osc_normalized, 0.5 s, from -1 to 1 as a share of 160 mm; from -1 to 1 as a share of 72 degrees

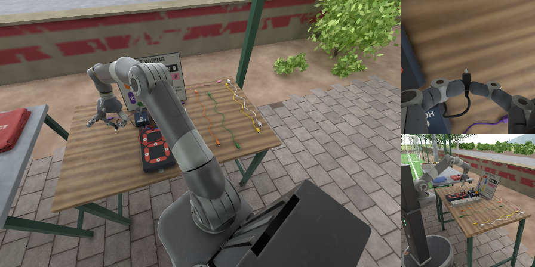R 721 105 896, -14 24 -96, 69 72 8, 7, tips 0 -18 158, 30 126 156, 0 12 159, -30 121 160. Base. Head -41 53. Camera -4 109 1560, 46 -39 -80, -65 -76 0

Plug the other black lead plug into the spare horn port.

[0.089, -0.356, 0.133, -0.354, -0.317, -0.083, 1.00, 0.000, 0.000, 0.000, 0.000, 0.000, 0.000, 0.000, 0.000, 0.000, 0.000, 0.000, 0.000, 0.000, 0.000, 0.000, 0.000, 0.000]
